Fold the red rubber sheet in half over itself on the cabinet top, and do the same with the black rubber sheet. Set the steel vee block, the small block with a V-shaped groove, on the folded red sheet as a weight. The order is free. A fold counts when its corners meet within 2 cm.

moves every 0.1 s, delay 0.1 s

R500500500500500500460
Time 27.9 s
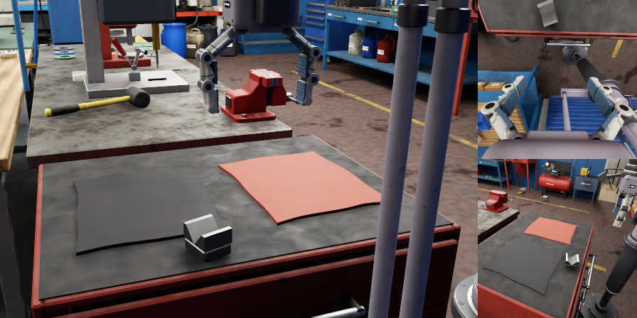C520 R512538396500600499594500534106

R503503504500497500460
R507508512501492500460
R512513519501488499477
R514516523501484499500
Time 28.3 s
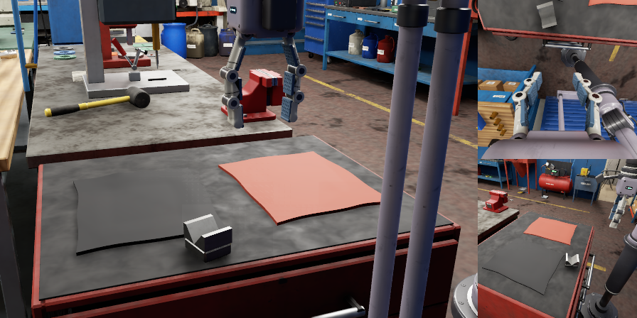C520 R513540399500600500591500541062

R516518526501482499500
R516518527502482499500
R516518527502482499500
R516518527502482499500
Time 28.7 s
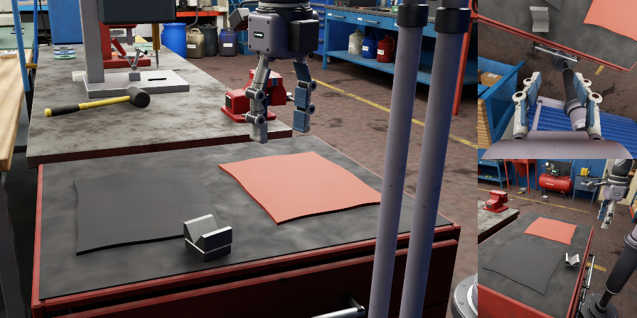C520 R520548410501600502578498563062

R516518527501482499500
R516518526501482499500
R516519527502482499500
R516519527502482499500
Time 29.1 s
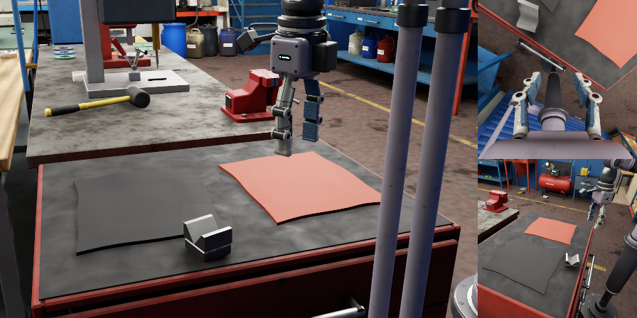C520 R526555420501600503561497579062

R516518527502482499500
R516518526502482499500
R517518526502482499500
R516518527501482499500
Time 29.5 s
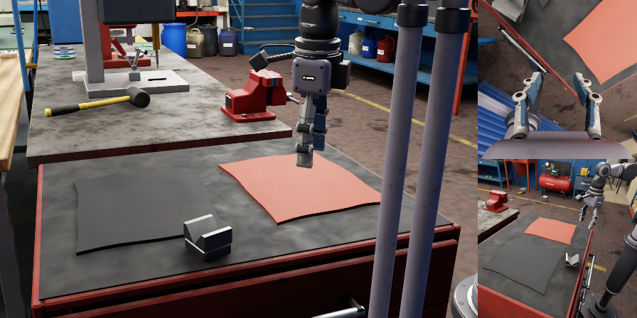C520 R534564433500600506535494594062

R516518527501482499500
R516518527502482499500
R516519526502482499500
R516520526502482499500
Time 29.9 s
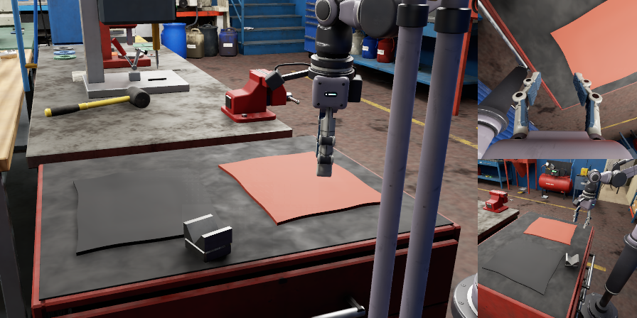C520 R540572445499600508508492599062

R515522524502482499500
R513524522501482499500
R510527518501482499500
R507529513502482500500
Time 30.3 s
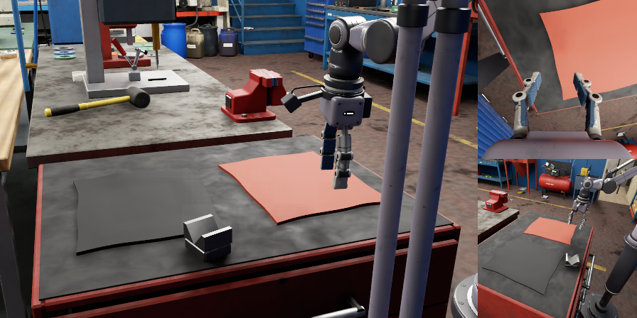C520 R546581454498600509485491598062

R505527507502486500500
R502522503501490499500
R500514501500494499500
hold
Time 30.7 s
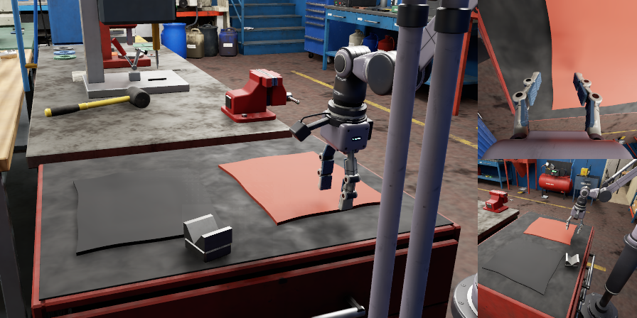C520 R548593458496599510463489592062

hold
hold
R500501501
R500503503
R500504504
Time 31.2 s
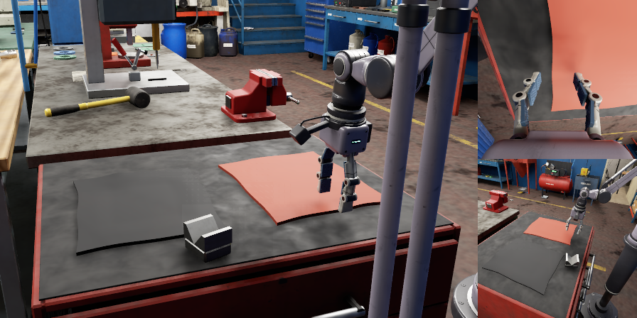C520 R548594458496599510462489592062

R500504504
R500504504
R500504504
R500504502
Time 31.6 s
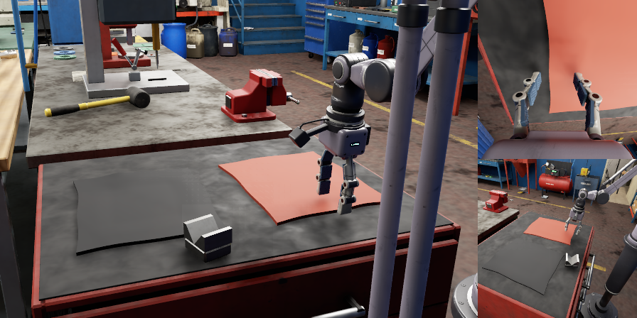C520 R548596460496599510463489592062

R500505500
R500505500
R500505500
R500500500
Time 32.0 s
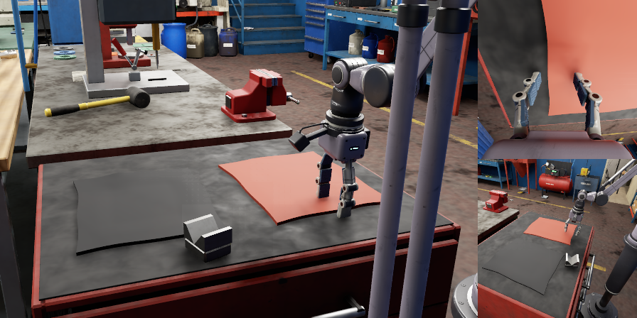C520 R548597461496599510463489592062

hold
hold
hold
hold
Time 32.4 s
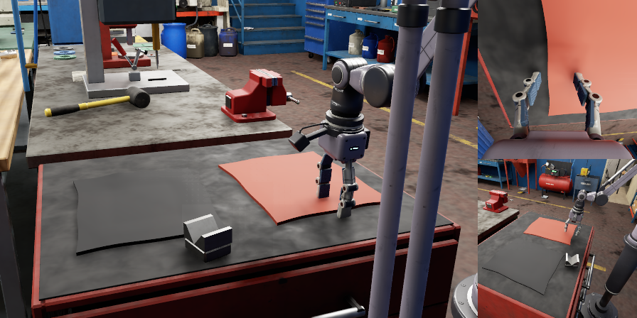C520 R548597461496599510463489592062

hold
R498500505
R496500510
R494499514
R494497515
R495492514
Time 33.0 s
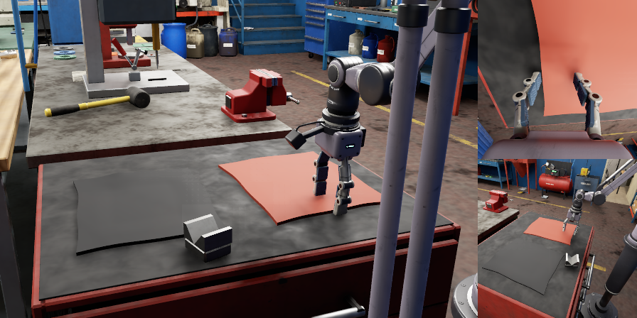C520 R546597464496599510463489592062

R496487512500500500470
R498487506
R500490500501500500460
R500495498501500500460
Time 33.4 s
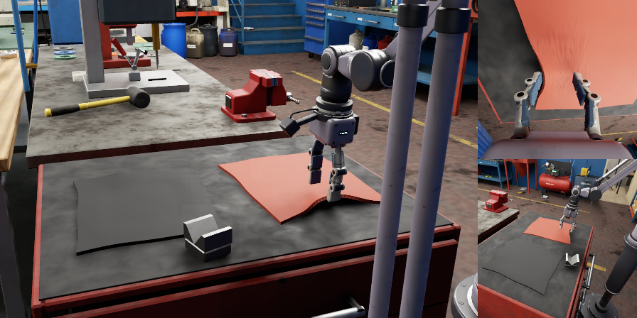C520 R545593469496599510463490592051

R500499499500500500472
R500500500
hold
hold
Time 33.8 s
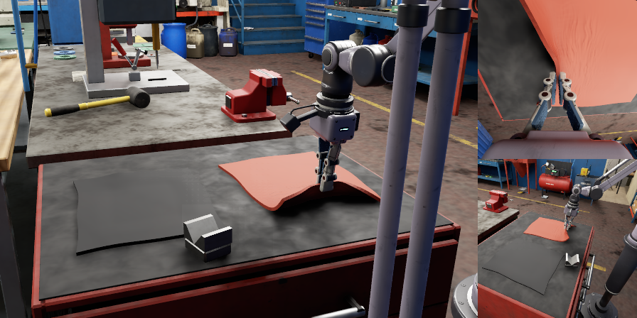C520 R545591468496599510463489592003

hold
hold
hold
hold
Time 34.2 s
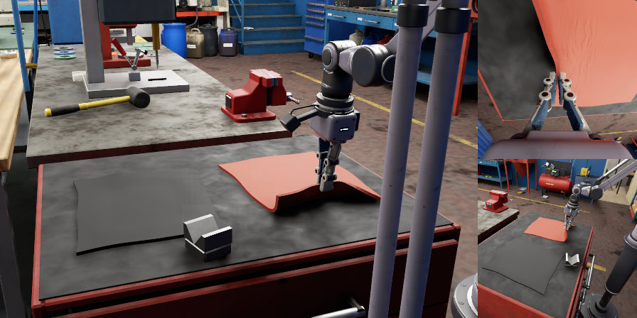C520 R545591468496599510463489592003

hold
hold
R499495503499500500500
R498489506498500499500
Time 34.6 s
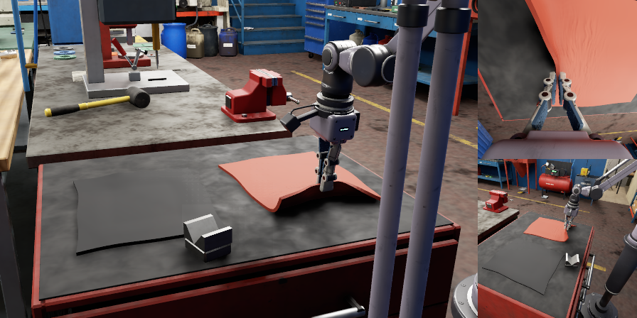C520 R545591468496599510463489592003

R496486510496500498500
R494487514493500498500
R493490518490500497500
R493493520489500496500
